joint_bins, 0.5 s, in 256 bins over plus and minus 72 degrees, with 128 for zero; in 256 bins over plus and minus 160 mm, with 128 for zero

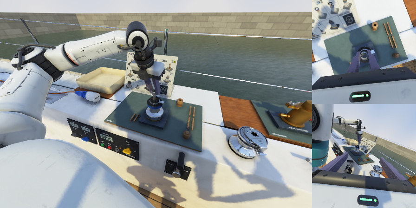R joints -33 30 69 129 -40 88 -64, 258 -301 275, 49 87 -7, 86 -46 21, 128. L joints 103 61 -86 110 -96 89 52, 509 292 206, 37 2 -93, 5 -100 0, 29. Torso joints 307. Base. Head 33 40. Camera 141 46 495, 64 41 -65, 54 -84 0

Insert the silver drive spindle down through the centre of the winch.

128 128 128 128 128 128 128 255 122 130 126 131 123 122 130 48 128 128 128 128 128 128
